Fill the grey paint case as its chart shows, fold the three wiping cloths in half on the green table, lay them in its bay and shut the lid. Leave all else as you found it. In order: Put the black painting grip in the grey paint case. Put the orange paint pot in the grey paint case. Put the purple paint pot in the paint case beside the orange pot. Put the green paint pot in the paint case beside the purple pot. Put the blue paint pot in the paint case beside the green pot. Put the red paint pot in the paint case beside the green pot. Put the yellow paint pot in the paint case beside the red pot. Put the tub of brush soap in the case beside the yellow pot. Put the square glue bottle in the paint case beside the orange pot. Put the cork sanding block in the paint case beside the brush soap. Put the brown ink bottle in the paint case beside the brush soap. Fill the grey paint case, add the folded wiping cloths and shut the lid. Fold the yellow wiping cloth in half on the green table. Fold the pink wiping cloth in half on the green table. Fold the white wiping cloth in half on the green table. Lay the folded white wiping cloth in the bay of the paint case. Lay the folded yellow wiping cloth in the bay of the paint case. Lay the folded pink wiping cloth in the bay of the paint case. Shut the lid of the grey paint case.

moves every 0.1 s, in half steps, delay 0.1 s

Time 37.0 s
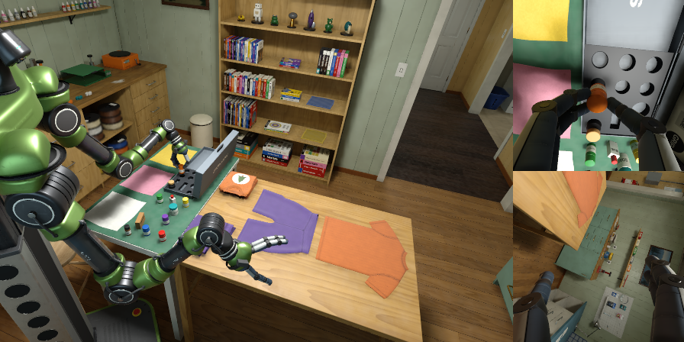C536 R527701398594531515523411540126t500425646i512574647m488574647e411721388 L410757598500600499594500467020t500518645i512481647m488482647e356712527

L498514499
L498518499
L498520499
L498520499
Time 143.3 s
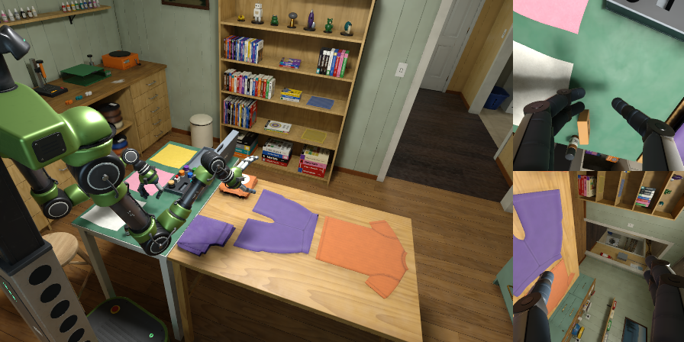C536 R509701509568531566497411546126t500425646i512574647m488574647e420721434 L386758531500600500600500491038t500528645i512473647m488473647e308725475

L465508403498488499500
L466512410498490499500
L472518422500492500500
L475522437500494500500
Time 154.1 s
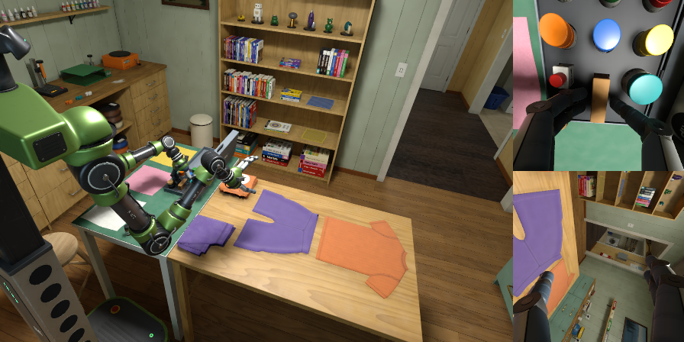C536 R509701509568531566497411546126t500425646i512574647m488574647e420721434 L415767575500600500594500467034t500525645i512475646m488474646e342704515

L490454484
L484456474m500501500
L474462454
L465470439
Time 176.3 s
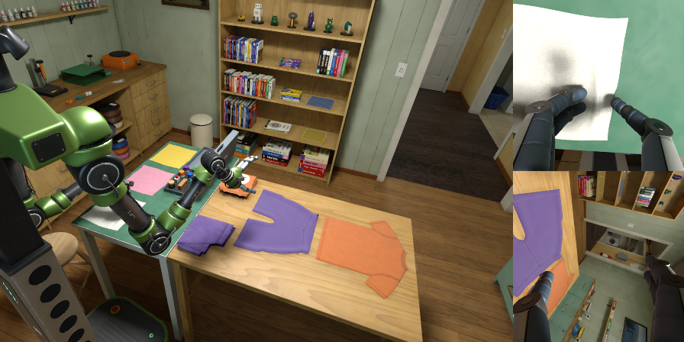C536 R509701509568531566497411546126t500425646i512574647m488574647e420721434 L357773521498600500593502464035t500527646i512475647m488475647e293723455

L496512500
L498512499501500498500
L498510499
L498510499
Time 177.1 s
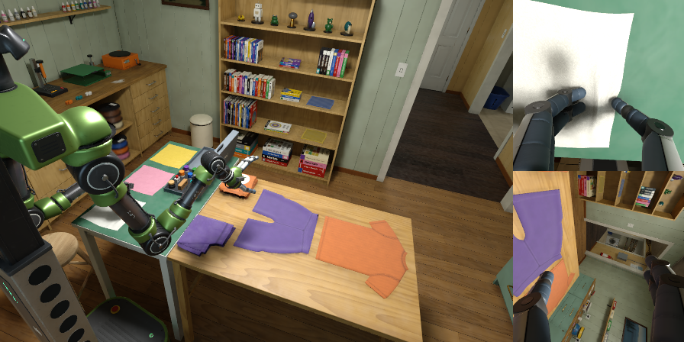C536 R509701509568531566497411546126t500425646i512574647m488574647e420721434 L357777521499600501593501464036t500527646i512474647m488474647e293723455

hold
L498508499
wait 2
L496508500t500495500i500505500m500504500
L493508501
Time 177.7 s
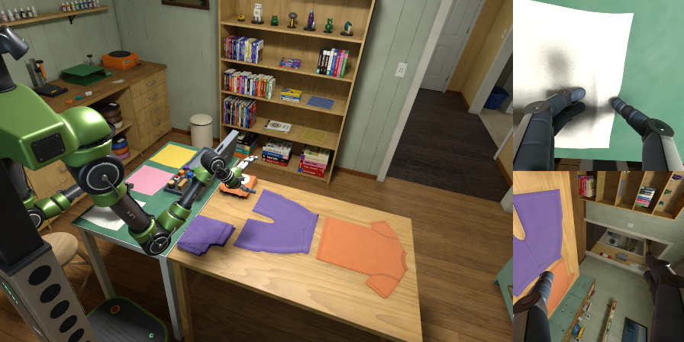C536 R509701509568531566497411546126t500425646i512574647m488574647e420720434 L357777521500600501593501464036t500527645i512474646m488474646e293723455

L490508502m500505500
L488508503t500494500i500505500m500505500
L486508502i500506500m500504500
L485510504m500504500
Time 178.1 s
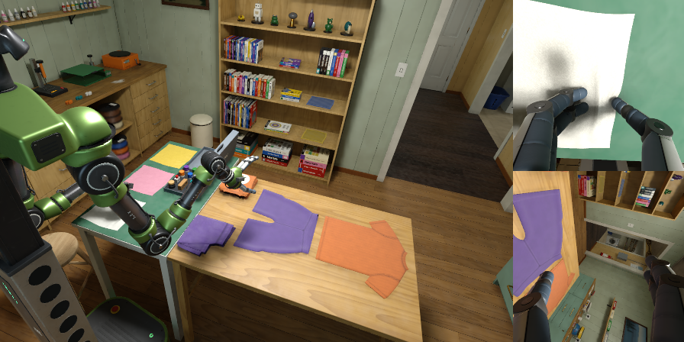C536 R509701509568531566497411546126t500425646i512574647m488574647e420720434 L356776521500600501593500464032t500527646i512477647m488480646e293723454

Li500505500
Lt500492499
hold
L491510500
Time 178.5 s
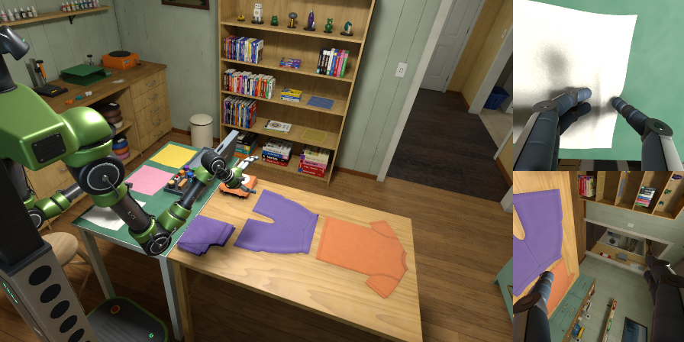C536 R509701509568531566497411546126t500425646i512574647m488574647e420720434 L355776522501600500593499464029t500528647i512482647m488483646e294723454

L491510500500500504500
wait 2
L492508498t500492498i500504499m500503500
L492506498t500484495i500510497m500509497
Lt500477491i500515494m500514494
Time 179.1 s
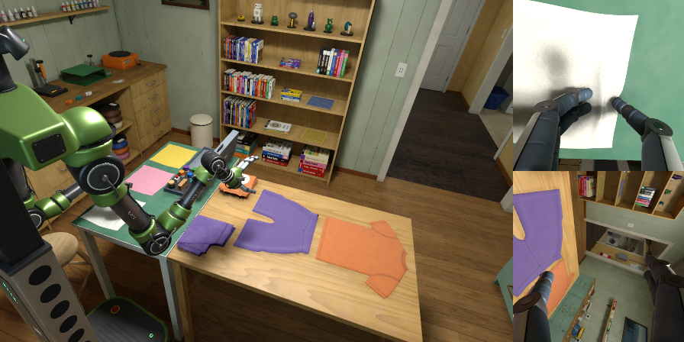C536 R509701509568531566497411546126t500425646i512574647m488574647e420720434 L355776522501600500593499464028t500528647i512483647m488483646e294723454

L496502500t500479491i500514494m500514494
L498498499t500490497i500509497m500508498
Lt500500502i500502501m500501501
Lt500503503i500499502m500499502
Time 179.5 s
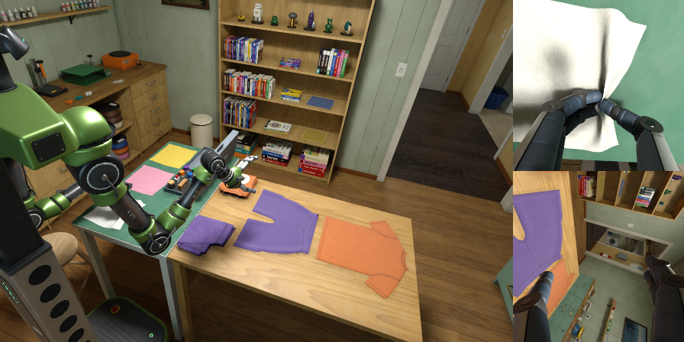C536 R509701509568531566497411546126t500425646i512574647m488574647e420721435 L354777522499600500593501464000t500508640i512496643m488495642e294723454

Lt500504503
Li500498502m500498502
Lt500503502
Lt500507502i500489502m500490502
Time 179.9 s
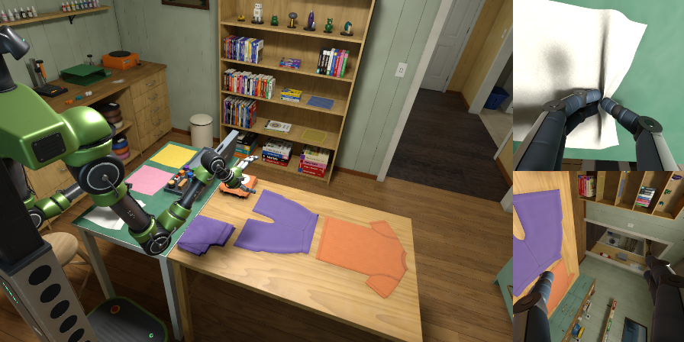C536 R509701509568531566497411546126t500425646i512574647m488574647e420721434 L354777522499600500593501464000t500511643i512494644m488494644e294723454

Lt500508503i500489502m500490502
Lt500508502i500490501
Lt500507502i500493501m500495501
hold
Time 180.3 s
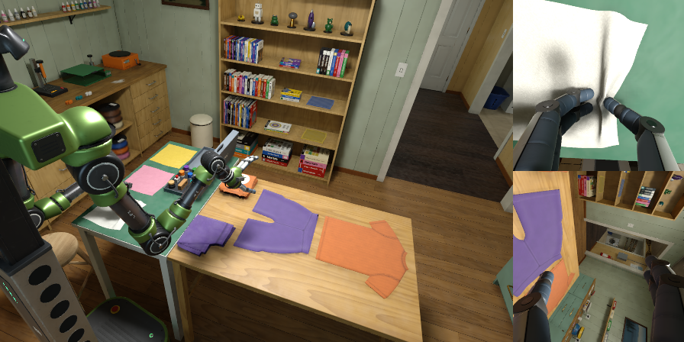C536 R509701509568531566497411546126t500425646i512574647m488574647e420720434 L354777522499600500593501464015t500516645i512484646m488485646e294723454

Li500497501m500497501
Lt500498501i500504500m500504500
Lt500497501m500505500
Lt500496500i500505500m500505500
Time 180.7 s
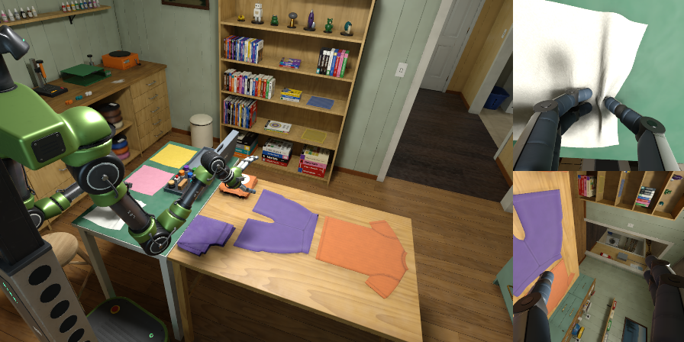C536 R509701509568531566497411546126t500425646i512574647m488574647e420720434 L354777522499600500593501464016t500517646i512484647m488485647e294723454

Lt500494500i500505500m500505500
Li500505500m500505500
Lt500499500i500505500m500505500
Lt500500499i500505500m500506500
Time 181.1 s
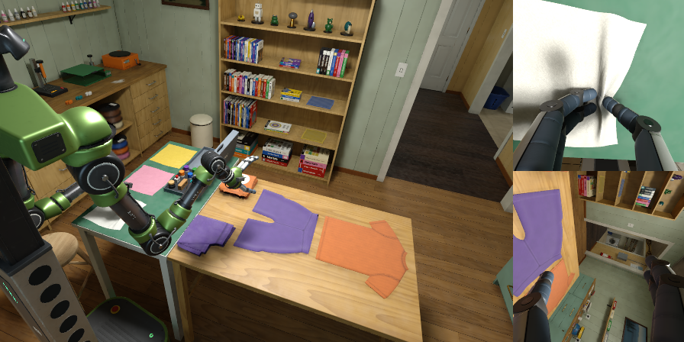C536 R509701509568531566497411546126t500425646i512574647m488574647e420720434 L355776522500600500593500464007t500514646i512490647m488491647e294723454

Li500505500m500506500
Li500506500m500506500
Li500506500
Li500501499m500502499
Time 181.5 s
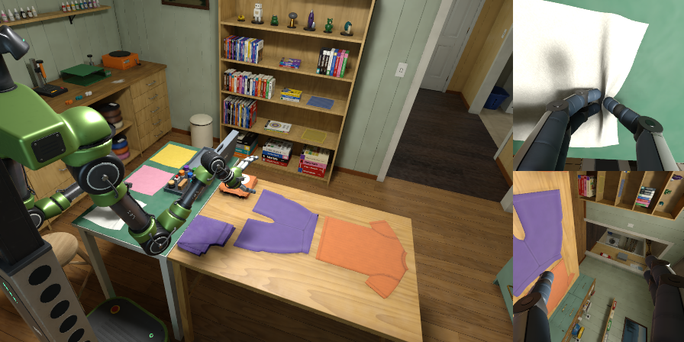C536 R509701509568531566497411546126t500425646i512574647m488574647e420720434 L354776522499600500593501464003t500515646i512495647m488496647e294723454

Lt500491497i500506497m500507497
Lt500484493i500511494m500513493
Lt500479490i500514492m500516491
Li500513493m500515492
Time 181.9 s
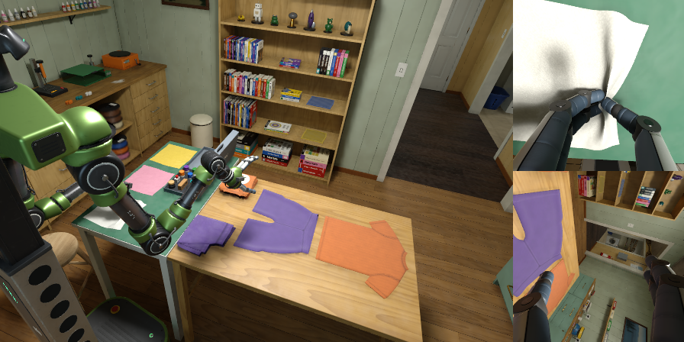C536 R509701509568532566497411546126t500425646i512574647m488574647e420721434 L354777522499600500593501464000t500512644i512499645m488499646e294723454

Lt500482491
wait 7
L498494499
L496488498
L496480500
L496474500501500498500
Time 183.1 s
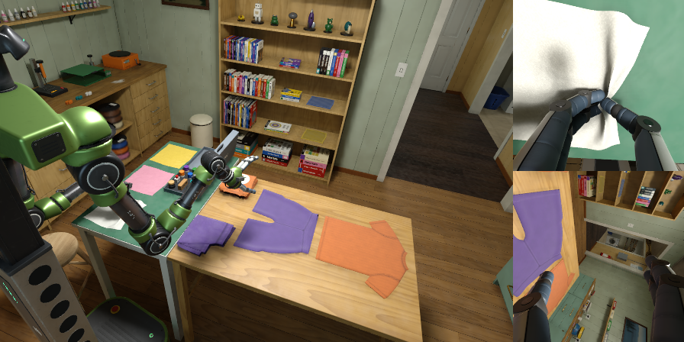C536 R509701509568531566497411546126t500425646i512574647m488574647e420721434 L354777522499600500593501464000t500511644i512500645m488499646e294723454

L492470503
L488468503500500496500
L484466506498500495500
L479466506499500493500
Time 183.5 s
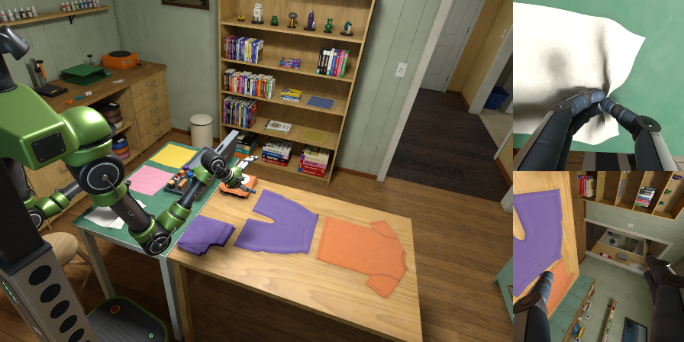C536 R509701509568531566497411546126t500425646i512574647m488574647e420721434 L353772522500600500593500464000t500511644i512500645m488499646e294723454

L474468507500500491500
L469470509500500491500
L465474512499500488500
L463478513497502488500
